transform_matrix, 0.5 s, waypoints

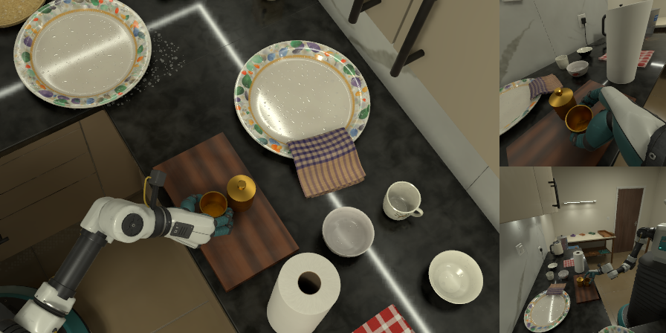R 525 -387 64, 73 0 -68, -1 -100 -1, 52, tips 15 12 124, 23 78 125, 6 79 125, -10 42 56, -22 42 51. Camera 74 -640 1404, 39 16 -91, 51 -86 6
matrix: 0.681 -0.009 0.732 0.525 -0.015 -1.000 0.002 -0.387 0.732 -0.013 -0.681 0.064; gripper: 0.052; thumb: 0.015 0.012 0.124; index: 0.023 0.078 0.125; middle: 0.006 0.079 0.125; ring: -0.010 0.042 0.056; little: -0.022 0.042 0.051

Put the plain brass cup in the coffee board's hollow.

matrix: 0.681 -0.009 0.732 0.521 -0.016 -1.000 0.003 -0.387 0.732 -0.014 -0.681 0.070; gripper: 0.062; thumb: 0.015 0.004 0.124; index: 0.023 0.087 0.126; middle: 0.007 0.087 0.126; ring: -0.010 0.042 0.057
